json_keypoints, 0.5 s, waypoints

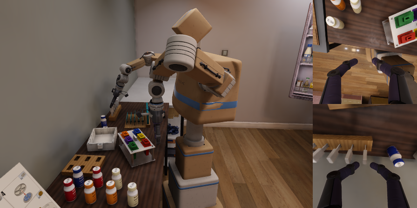R 484 -506 127, 42 -10 -90, 23 97 0, 25, tips 0 -21 146, 0 20 147. L 279 235 221, -1 0 -100, -9 -100 0, 34, tips 0 26 146, 0 -25 146. Base. Camera 438 1014 683, -19 -92 -35, -98 20 -1
{"right": {"points": [433.2, -493.9, 235.1, 478.3, -527.9, 126.8, 488.8, -483.8, 126.8], "thumb": [0.0, -21.5, 145.7], "index": [0.0, 20.4, 146.5]}, "left": {"points": [279.4, 234.6, 340.8, 276.3, 207.4, 220.9, 281.1, 261.6, 220.8], "thumb": [0.0, 25.7, 146.0], "index": [0.0, -25.3, 146.1]}, "base": [0.0, 0.0, 0.000]}

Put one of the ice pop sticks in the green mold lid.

{"right": {"points": [433.5, -493.1, 218.5, 480.5, -519.3, 110.2, 487.3, -490.9, 110.2], "thumb": [0.0, -13.7, 145.7], "index": [0.0, 11.1, 146.6]}, "left": {"points": [279.1, 234.7, 340.9, 276.0, 207.2, 221.0, 280.9, 261.7, 220.9], "thumb": [0.0, 25.5, 145.8], "index": [0.0, -24.7, 145.6]}}
